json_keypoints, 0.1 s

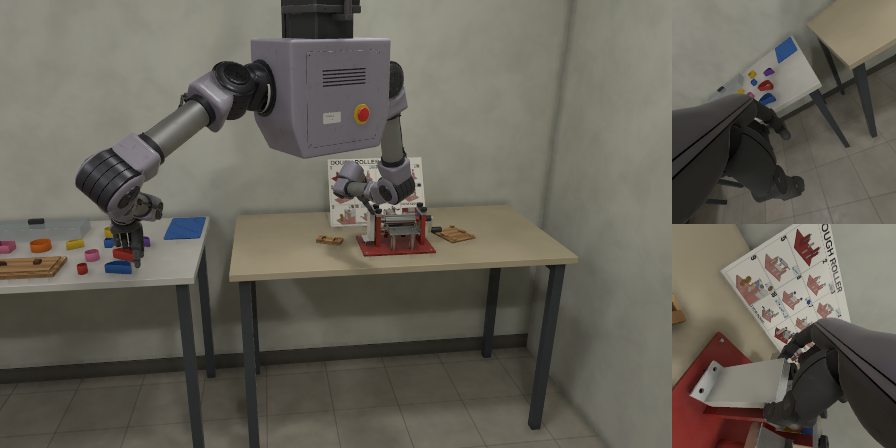R 425 -543 159, -25 -42 -87, 79 -61 7, 35, tips 14 12 124, 23 78 126, 5 45 63, -12 42 56, -28 40 51. L 318 385 232, 0 0 -100, -94 34 0, 32, tips 15 -14 124, 23 -79 126, 5 -44 74, -11 -40 66, -27 -37 59. Base. Camera -1089 801 822, 74 -58 -34, -61 -79 0
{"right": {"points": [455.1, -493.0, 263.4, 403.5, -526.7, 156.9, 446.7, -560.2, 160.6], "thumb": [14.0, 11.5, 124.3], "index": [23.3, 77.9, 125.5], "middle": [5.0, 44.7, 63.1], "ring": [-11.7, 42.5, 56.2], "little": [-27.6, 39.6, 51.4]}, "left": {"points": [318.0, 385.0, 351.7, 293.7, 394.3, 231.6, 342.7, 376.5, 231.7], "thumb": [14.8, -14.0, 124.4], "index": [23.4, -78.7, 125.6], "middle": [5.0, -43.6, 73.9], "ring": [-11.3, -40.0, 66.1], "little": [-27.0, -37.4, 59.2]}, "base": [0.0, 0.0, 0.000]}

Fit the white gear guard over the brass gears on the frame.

{"right": {"points": [455.1, -493.0, 260.9, 409.5, -531.4, 154.9, 440.7, -555.5, 157.7], "thumb": [17.3, 33.9, 121.4], "index": [21.3, 56.6, 121.3], "middle": [5.0, 44.7, 63.0], "ring": [-11.6, 42.5, 56.1], "little": [-27.5, 40.1, 50.9]}, "left": {"thumb": [15.0, -13.4, 124.4], "index": [23.8, -78.7, 125.7], "middle": [5.0, -43.7, 73.6], "ring": [-11.4, -39.7, 65.8], "little": [-27.3, -37.3, 59.3]}, "base": [-0.1, 0.0, 0.000]}
